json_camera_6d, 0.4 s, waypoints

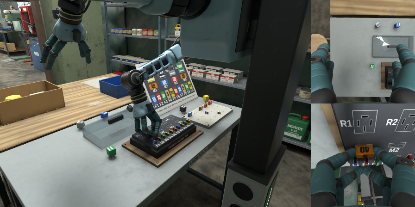R -14 117 790, 33 93 18, 66 -36 66, 22, tips 18 -16 130, 19 22 131, -19 5 126, -19 -5 126. L -285 -141 661, -34 71 62, 67 -29 69, 112, tips 19 66 131, 19 -66 131, -19 -66 131, -19 66 131. Base. Camera 491, 0 -92 -38
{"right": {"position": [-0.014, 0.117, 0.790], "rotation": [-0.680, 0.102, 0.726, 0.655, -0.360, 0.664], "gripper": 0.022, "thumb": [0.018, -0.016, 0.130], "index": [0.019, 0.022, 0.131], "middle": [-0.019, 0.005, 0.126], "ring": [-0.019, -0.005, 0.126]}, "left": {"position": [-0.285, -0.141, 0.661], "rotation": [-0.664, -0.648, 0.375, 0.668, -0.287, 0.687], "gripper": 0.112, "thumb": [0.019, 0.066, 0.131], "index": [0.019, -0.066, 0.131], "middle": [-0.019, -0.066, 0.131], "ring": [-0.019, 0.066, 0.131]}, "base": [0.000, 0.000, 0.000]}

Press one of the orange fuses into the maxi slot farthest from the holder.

{"right": {"position": [-0.013, 0.114, 0.791], "rotation": [-0.678, 0.105, 0.727, 0.655, -0.362, 0.663], "gripper": 0.034, "thumb": [0.018, -0.024, 0.130], "index": [0.019, 0.029, 0.131], "middle": [-0.019, 0.016, 0.128], "ring": [-0.019, -0.016, 0.128]}, "left": {"position": [-0.286, -0.141, 0.661], "rotation": [-0.664, -0.647, 0.375, 0.668, -0.287, 0.687], "gripper": 0.112, "thumb": [0.019, 0.066, 0.131], "index": [0.019, -0.066, 0.131], "middle": [-0.019, -0.066, 0.131], "ring": [-0.019, 0.066, 0.131]}, "base": [0.000, 0.000, 0.000]}
